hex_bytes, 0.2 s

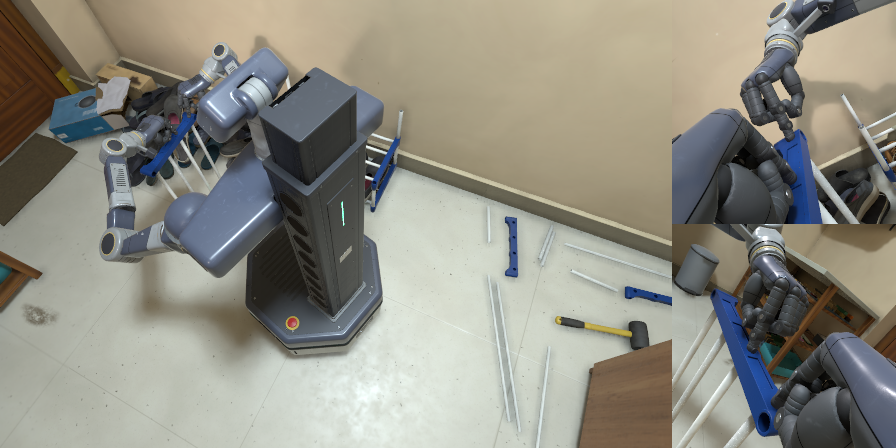R -571 1004 1004, -35 87 -34, -71 -49 -51, 0, tips 21 44 80, 17 51 126, 6 44 74, -10 40 67, -22 38 60. L -611 1004 914, 24 87 43, -28 49 -83, 0, tips 21 -44 81, 16 -52 126, 7 -43 74, -10 -40 66, -23 -39 60. Base. Camera 1586, -5 88 48, 100 5 0

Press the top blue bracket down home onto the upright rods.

7F67FC7FB800800800FFF8008008008017ED7F18008008008008008008008008007F47FD807800800800FFF8008008008028197F0800800800800800800800800800800800800
